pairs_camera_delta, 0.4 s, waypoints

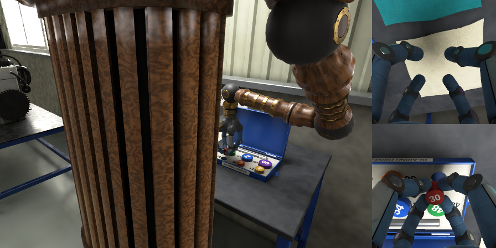R 197 127 1108, -1 94 35, -9 -35 93, 23, tips 0 -19 178, 21 1 179, 0 23 178, -21 0 178. L 43 -41 1295, -1 93 36, -99 -5 12, 53, tips 0 36 179, 36 0 179, 0 -36 179, -36 0 179. Base. Camera 579, 1 -93 -36

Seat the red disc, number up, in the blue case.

R: position x=-8 y=+14 z=+9 rotation rx=+0.4 ry=-0.1 rz=+0.2 grip=-15 thumb thumb_x=+0 thumb_y=+19 thumb_z=-11 index index_x=-30 index_y=-1 index_z=-19 middle middle_x=+0 middle_y=-29 middle_z=-17 ring ring_x=+26 ring_y=+2 ring_z=-16 | L: position x=+0 y=+0 z=+0 rotation rx=+0.0 ry=+0.0 rz=-0.1 grip=-1 thumb thumb_x=+0 thumb_y=+0 thumb_z=+0 index index_x=+0 index_y=+0 index_z=+0 middle middle_x=+0 middle_y=+0 middle_z=+0 ring ring_x=-1 ring_y=+0 ring_z=+0 | base forward=+0 left=+0 turn_left=+0.0
